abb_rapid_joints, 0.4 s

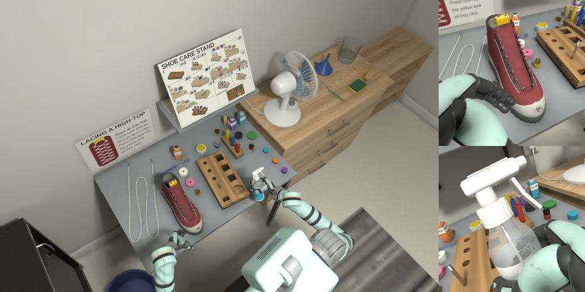R joints -4 36 4 137 43 -70 116, 447 -274 154, 56 66 -49, 70 -70 -14, 16, tips 13 26 103, 18 58 104, 8 49 105. L joints 31 20 -3 130 100 -135 106, 411 103 188, -26 -59 -77, -96 10 26, 62, tips 13 -2 105, 18 -77 105, 4 -76 105. Torso joints 232. Base. Camera 27 286 1505, 42 -35 -83, -61 -79 3
T_ROB_R: MoveAbsJ [-3.6,36.1,4.2,137.0,42.7,-69.9,115.8], vmax, fine, tool0;
T_ROB_R: g_MoveTo 15.8;
T_ROB_R: Set_thumb [12.8,25.5,102.7];
T_ROB_R: Set_index [18.5,58.5,104.5];
T_ROB_R: Set_middle [7.7,49.2,105.3];
T_ROB_L: MoveAbsJ [30.5,19.8,-3.3,130.0,100.0,-134.7,106.3], vmax, fine, tool0;
T_ROB_L: g_MoveTo 61.9;
T_ROB_L: Set_thumb [12.9,-2.0,104.7];
T_ROB_L: Set_index [17.7,-76.7,105.3];
T_ROB_L: Set_middle [3.5,-76.3,105.3];
Set_torso [232.3];
Set_base [0.0,0.0,0.0];

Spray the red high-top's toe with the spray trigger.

T_ROB_R: MoveAbsJ [-4.5,44.5,2.0,135.2,57.1,-57.1,102.9], vmax, fine, tool0;
T_ROB_R: g_MoveTo 0.6;
T_ROB_R: Set_thumb [16.8,46.6,95.7];
T_ROB_R: Set_index [17.1,54.0,103.2];
T_ROB_R: Set_middle [4.5,32.2,96.3];
T_ROB_L: MoveAbsJ [25.7,20.1,0.1,128.7,104.7,-130.0,114.4], vmax, fine, tool0;
T_ROB_L: g_MoveTo 61.8;
T_ROB_L: Set_thumb [13.0,-1.8,104.0];
T_ROB_L: Set_index [17.7,-76.0,105.0];
T_ROB_L: Set_middle [3.6,-76.1,105.3];
Set_torso [231.5];
Set_base [0.2,0.0,0.0];
